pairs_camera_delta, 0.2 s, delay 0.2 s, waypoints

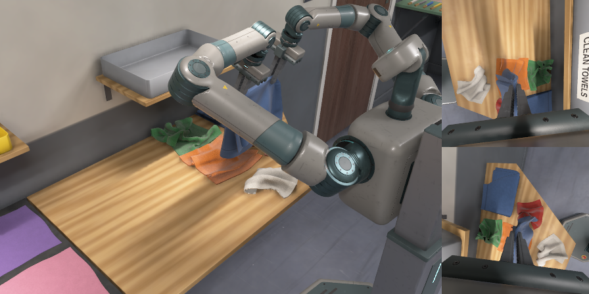R 189 -254 1624, -27 66 71, 72 62 -31, 7. L 55 -165 1492, -26 66 71, -72 -62 31, 8. Base. Camera 1015, 0 -83 -56

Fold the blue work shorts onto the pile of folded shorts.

R: position x=+0 y=+1 z=-2 rotation rx=+0.3 ry=+0.3 rz=+0.2 grip=-2 | L: position x=-1 y=+1 z=-1 rotation rx=+0.0 ry=+0.4 rz=-0.1 grip=-1 | base forward=+8 left=-33 turn_left=+0.3
